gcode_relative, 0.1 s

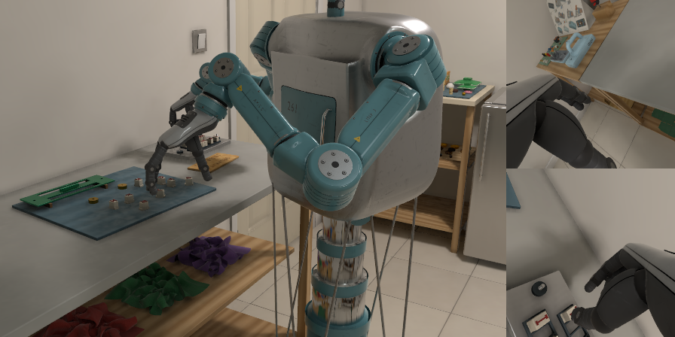R 87 -723 928, -1 0 -100, 77 -63 -1, 16, tips 15 26 124, 15 68 126, 6 45 70. L 469 56 1047, 0 0 -100, -100 0 0, 96, tips 15 12 123, 21 -106 124, 4 -106 125. Base. Camera 915 1009 1406, -51 -80 -31, -84 54 0

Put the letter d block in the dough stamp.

T1 G91 G1 X16.4 Y12.5 Z0.5 A0.0 B-0.4 C8.5 S15.8
